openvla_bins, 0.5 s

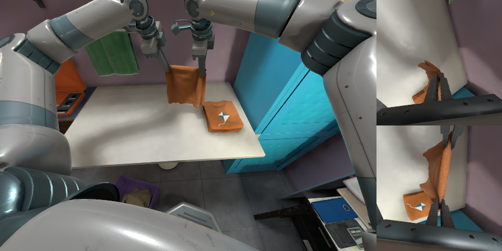R 66 -254 584, 12 34 93, 18 -93 32, 8. L -102 -279 604, 22 32 92, 17 -94 28, 7. Base. Head 18 50. Camera 568, 0 -64 -77

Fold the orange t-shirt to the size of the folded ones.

168 103 147 140 122 115 13 166 111 141 139 121 115 11 128 128 128 128 128
